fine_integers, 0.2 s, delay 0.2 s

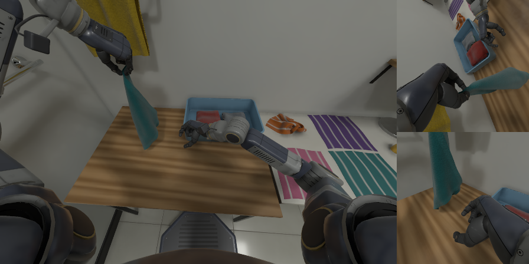R 426 63 152, -18 60 -78, 90 41 11, 27, tips 15 18 124, 15 76 125, 6 44 74, -10 40 66, -21 39 59. L 519 240 399, 37 25 -89, -20 96 19, 0, tips 17 -38 123, 17 -54 124, 7 -45 63, -10 -43 56, -22 -41 51. Base. Head 0 52. Camera 109 1 614, 61 0 -79, 0 -100 0
42604,6324,15208,-13504,-21913,-6065,2732,1509,1760,12406,1523,7630,12549,607,4355,7430,-979,4004,6583,-2138,3917,5933,51926,24032,39862,-2162,27109,3184,0,1673,-3769,12323,1654,-5390,12366,657,-4490,6266,-1003,-4281,5573,-2170,-4135,5071,0,0,0,3,9083

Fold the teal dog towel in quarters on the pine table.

42702,6215,15305,-13047,-22051,-5836,2755,1520,1736,12407,1520,7641,12549,652,4357,7471,-984,3996,6584,-2116,3919,5936,51607,23907,39818,-1142,26830,3400,0,1606,-4671,12011,1750,-4626,12076,650,-4440,6302,-1008,-4271,5581,-2122,-4111,5099,-7,0,2,5,9083
